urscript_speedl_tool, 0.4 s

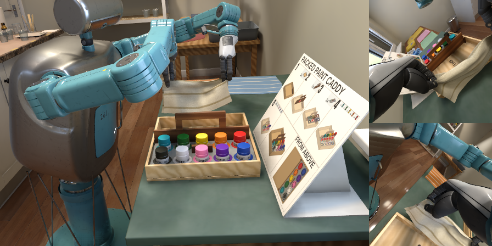R -82 351 1075, 0 100 -1, 5 1 100, 0, tips 17 44 121, 22 59 125, 4 56 125. L 117 340 1066, 0 100 0, 6 0 100, 0, tips 18 -43 123, 23 -55 126, 4 -51 123. Base. Camera 518, -3 42 90, 100 7 0

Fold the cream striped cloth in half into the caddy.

speedl(in_tool([-0.011, -0.130, 0.003, 0.01, 0.00, -0.02]), a=5) # right
rq_move(255) # right
set_thumb([0.000, 0.000, 0.000]) # right
set_index([0.000, 0.000, 0.000]) # right
set_middle([0.000, 0.000, 0.000]) # right
speedl(in_tool([-0.012, -0.125, 0.005, 0.00, 0.00, -0.02]), a=5) # left
rq_move(255) # left
set_thumb([0.000, 0.000, 0.000]) # left
set_index([0.000, 0.000, 0.000]) # left
set_middle([0.000, 0.000, 0.000]) # left
set_base([0.000, 0.000, 0.000])
